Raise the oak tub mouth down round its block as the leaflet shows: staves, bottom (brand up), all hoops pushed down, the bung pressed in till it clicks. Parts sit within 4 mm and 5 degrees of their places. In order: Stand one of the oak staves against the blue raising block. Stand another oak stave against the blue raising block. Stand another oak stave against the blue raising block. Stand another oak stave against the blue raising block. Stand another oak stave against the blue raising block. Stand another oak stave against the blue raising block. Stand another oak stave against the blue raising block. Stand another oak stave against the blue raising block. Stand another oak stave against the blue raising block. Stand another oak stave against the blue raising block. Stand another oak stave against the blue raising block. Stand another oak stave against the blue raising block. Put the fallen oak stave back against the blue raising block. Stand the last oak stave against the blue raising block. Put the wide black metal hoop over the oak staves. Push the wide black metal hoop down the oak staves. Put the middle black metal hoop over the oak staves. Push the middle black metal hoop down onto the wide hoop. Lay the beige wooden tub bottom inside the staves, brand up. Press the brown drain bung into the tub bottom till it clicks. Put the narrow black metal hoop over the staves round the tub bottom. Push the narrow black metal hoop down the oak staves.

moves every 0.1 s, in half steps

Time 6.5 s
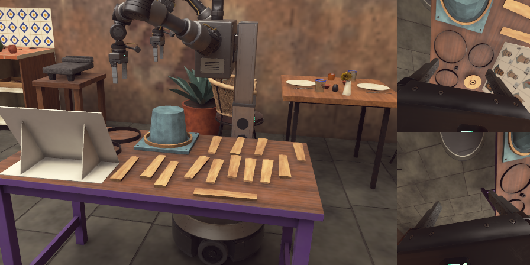C519 R445577769500600500483500401110e465471818 L411588668500600500483500402110e439504618

B455500500
B461500499
B468500500
B476500500
B485500500
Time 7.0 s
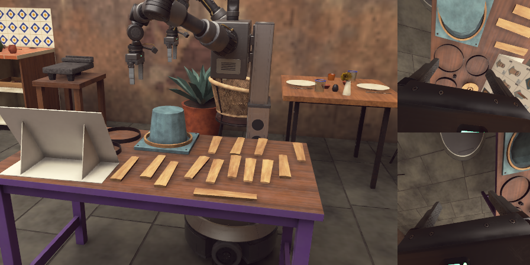C519 R463577766500600500483500401110e485471814 L428588665500600500483500402110e458504614

B493500500
B498500504
B501500512
R500500500 B501500523
B500500534
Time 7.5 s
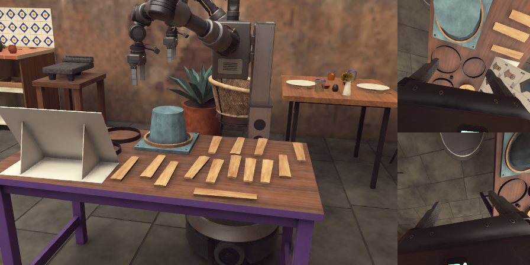C519 R461578763500600500487500401110e484471812 L431588659500600500487500401110e464504611

R504498496 L504500496 B500500543
R502498496 L504500496 B500500552
B500500560
L500500498 B500500567
B500500573
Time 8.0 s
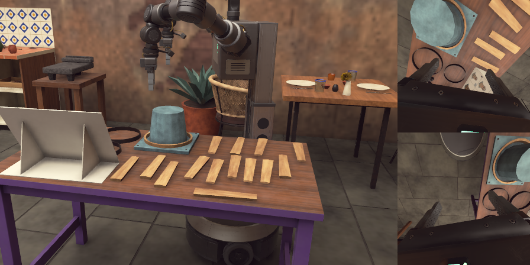C519 R457578742500600500509500400110e469471796 L450588634500600500509500400110e490504595

R502500498 B500500576
B500500578
B500500581
R500500500 B500500580
B500500579
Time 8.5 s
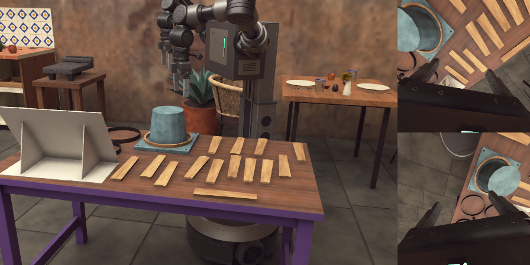C519 R459578712500600500538500407110e454471769 L484588608500600500538500407110e533504583

B500500577
B500500572
B500500567
B500500561
B500500553
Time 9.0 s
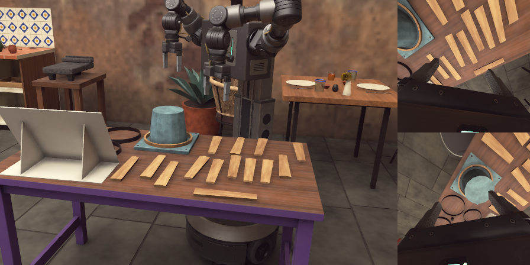C519 R467578689500600500560500420110e448471741 L517588595500600500560500420110e572504582

B500500545
L499498501 B500500536
B500500526
R497500503 L496498501 B500500515
L496500501
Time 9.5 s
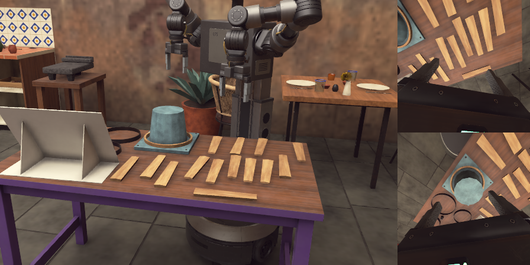C519 R472578681500600500568500426110e448471729 L532588591500600500568500426110e590504586

R497500503
hold
hold
hold
R497498497500506497460 L500506506500506500460
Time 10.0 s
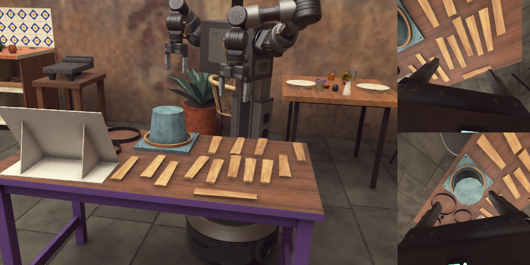C519 R472578681500600500567500426110e448471729 L531588592500600500567500426110e590504586

R492498494500516494460 L497514518500518500460
R483494483501536489460 L491534542500542500460
R474492472500556482460 L487554561500566500500
R466488466503572476460 L484572577500582500460
R463488463506580474466 L483578585500590500500e428528493
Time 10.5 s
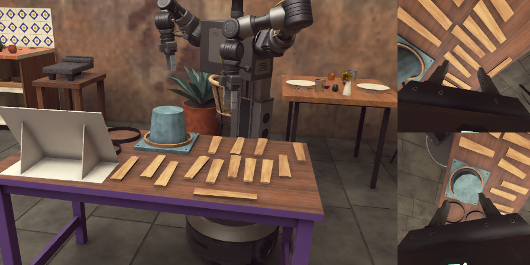C519 R466575675515599499527495404060e439476732 L528601606500600500521500402060e582508584

R461486460511582472500 L483580591500594500500e412532496
R461486460515582471500 L484580590501594502500e403542501
R463484460519580470500 L484580590501596502500e397552506
R463484460522578471500 L483580588501594502500e391560514
R463484460528578471500 L483580588500594500500
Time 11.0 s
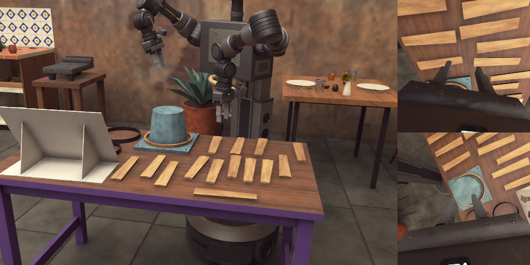C519 R456571664538592495456514411036e427488733 L524622629500600500439500421056e556520585

R462484461531576471500 L483578588500594500500
R463486460534572469500 L484578590500594500500
R463484460537572469500 L486578588501592502500
R463484460542570469500e493526485 L486576585500590500500e409586559
R463482460544566468500e503538458 L488572578500584500500e420578563
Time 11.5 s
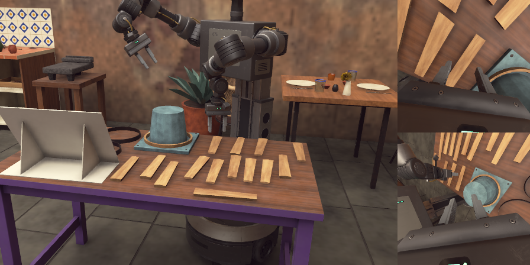C519 R445567654559580492423554467036e423499728 L520643652500600500400500494056e527543597

R467484465543558471500 L490550559500562500500
R473488468540552473500 L494532536500538500500
R481490477528534481500 L497514515501518502500
R491494487515518490500
hold
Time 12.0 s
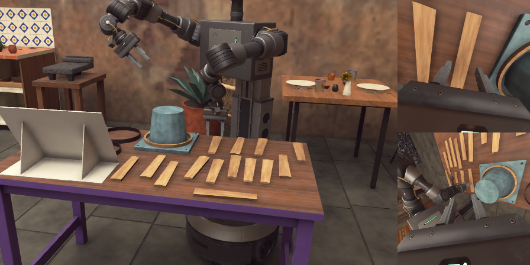C519 R440564647570571491430571509036e426506717 L519649659500600500402500519056e519552605

R500498500502502499500
R500500500500500500500
R500500500
hold
L502504499
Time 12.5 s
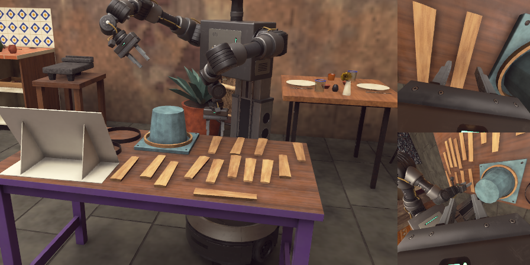C519 R440564647570571491430571509036e426506716 L519649659500600500402500519056e519552605

L500512500
L501528502
L503544500499500498500
L502552499
L502550499
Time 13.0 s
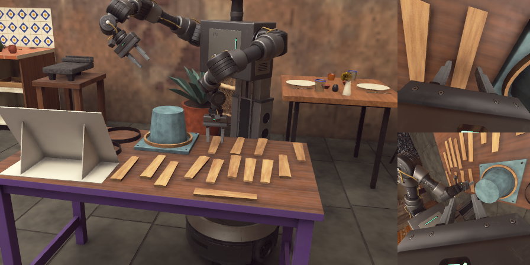C519 R440564647570571491430571509036e426506716 L519659659501600500402501519056e520560605

L500534500
L501518502
hold
L500502500500500500460
L500500500500500500460
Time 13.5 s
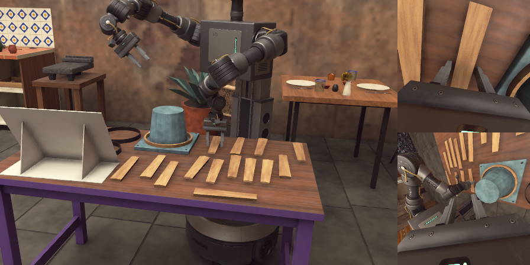C519 R440564648570571491430571509036e426506716 L519663659500600500402500518047e522565605

L500500500500500500460
L500500500500500500460
L500496500
L500482500
L497462500498502501500
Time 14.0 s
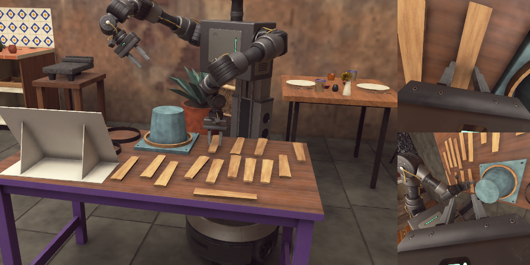C519 R440564647570571491430571509036e426506716 L519660659500600500402500519039e522563605

L489432499500510506500e485434495
L476410494501520510500e491412492
L456410488500536518500e507416481
L438420482498552525500e522430471
L427420478495560531500e534436469
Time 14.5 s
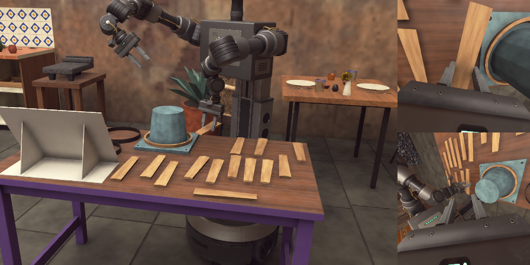C519 R440564648570571491430571509036e426506716 L508639656485599501413486548039e522544602

L422418477491564536500e545440464
L422416477487564537500
L420414477483564538500
L420412477479562537500
R502502499 L421412475476560536500
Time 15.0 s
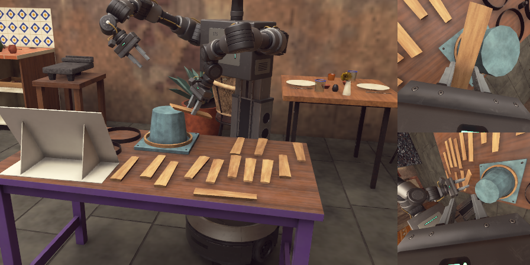C519 R440564647570571491430571509036e426506716 L487616650455589505461476589039e534531593

R507508499 L422414477473558539500
R516516500 L422414477468556540500
R527526498 L429420479467550536500
R531532497 L440432482471540530500e534500484
R524528498 L460454487480526522500e525500489
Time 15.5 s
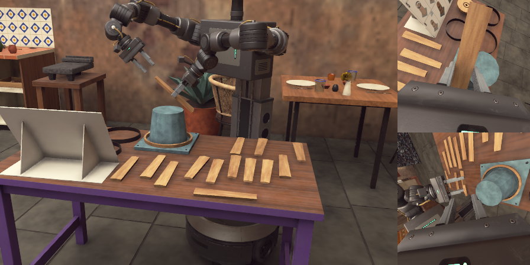C519 R445570647570571491430571509036e423510718 L469596645432573508509497600039e546529587

R514516498 L479476494489514512500
R507506499 L493490498497506505500
hold
hold
hold
R504504499
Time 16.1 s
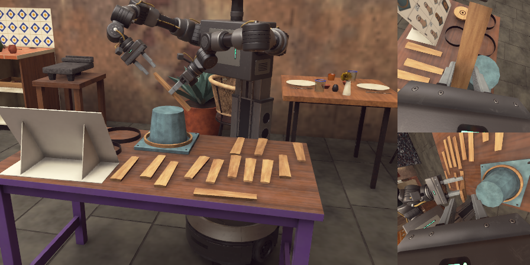C519 R447572647570571491430571509036e422512718 L468594644430571509513500599039e548530586

R510508499
R523520496
R533532496502500499500
R540538495
R537538494
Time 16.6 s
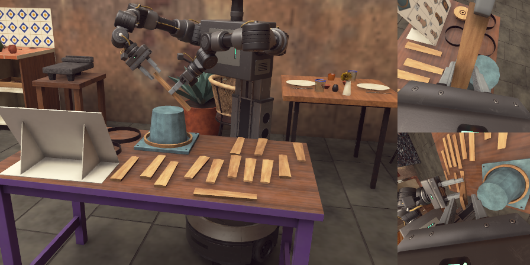C519 R453578646570570491430571509036e420518718 L468594644430571509513500599039e548530586

R527526495
R514514498500500500500
R507504499
R503502500500500500464
hold
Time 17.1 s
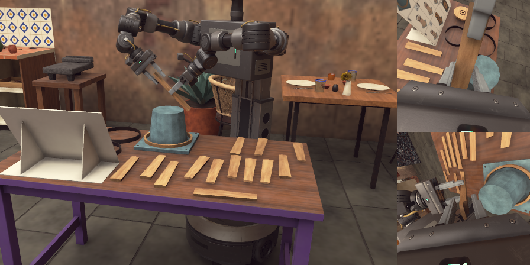C519 R457582645570570491430571509036e420521717 L468594644430571509513500599039e548530586

hold
hold
hold
R500498500
L500500500498500501515
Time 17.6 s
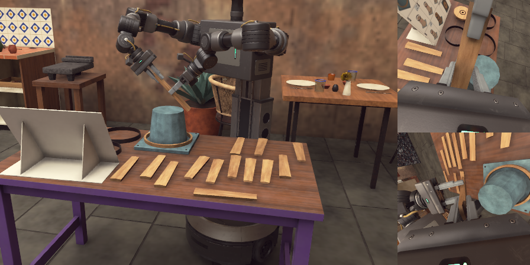C519 R457582645570571491430571509013e420521717 L468594644430571509513500599039e548530586

hold
hold
hold
L501498502
L508492501
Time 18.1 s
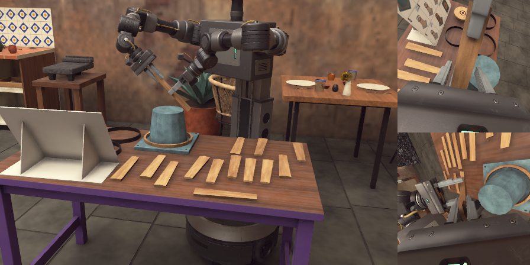C519 R457582645570570491430571509013e420521717 L468594644430571508513501599054e548530586

L514484498502500499500
L526474494503498497500
R504500505498500501500 L534468487506494495500
R516500515498496510500 L520484478511484488500
R530502529497492518500 L500508469517476480500
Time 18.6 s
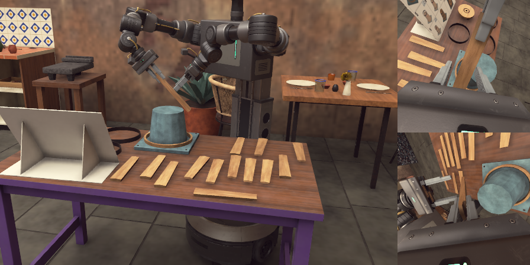C519 R459582647567574492427568507013e419521718 L473589640434574508505494600054e553523585

R550502549496484532500 L485530463522470476500
R567504566495480544500 L479540460525466474500
R576502574495476549500 L479544457522464473500
R586500579496470545500 L478552456519460473500
R579508577500472547500 L479554457518460474500
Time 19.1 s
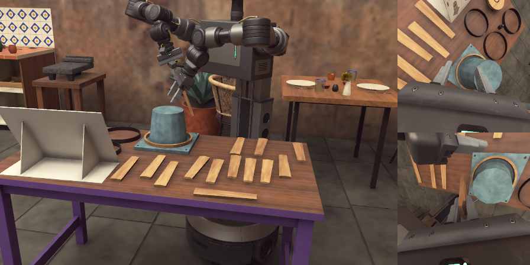C519 R478583665533594498406532488013e422509721 L468601629451587506470477592054e548526586

R571518571504474544500 L479556457518460474500e460518515
R554550554503480534500 L478562456515458474500e460518515
R535580535501486523500 L478564456513458476500
R516594518502492512500 L476570457512458474500
R504586507 L477574457510456475500
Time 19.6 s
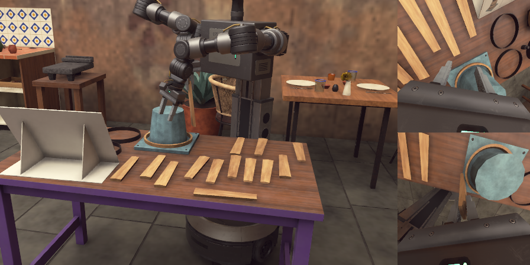C519 R488598675510600503404510475013e433508706 L463616619469595504436476573054e537533591

R498556501 L479578457508456475500
R498524501 L479578457506456476500
R501506502 L481582459503456476500
L481586459502456477500
L480582462500460479500
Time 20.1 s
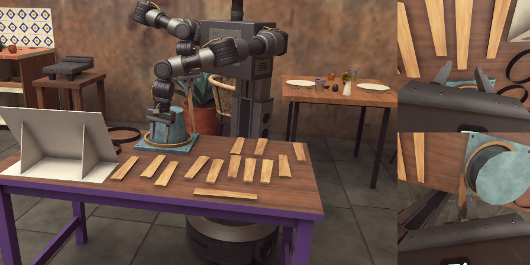C519 R488606675509600503404510475013e433514704 L457640607492600502407492536054e521546602

L483574465497466481500
L488552476497476487500
L494526490498486494500
L498508494
L500502497
